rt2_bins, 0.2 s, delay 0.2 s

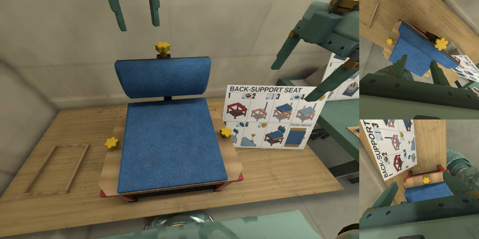R 392 -293 410, 2 1 -100, -100 -1 -2, 110. L 482 39 503, 1 0 -100, 35 -94 0, 56. Base. Camera 175 -8 568, 62 -7 -78, -11 -99 0

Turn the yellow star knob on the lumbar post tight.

0 128 128 128 128 128 128 0 123 131 128 128 128 128 125 128 128 128
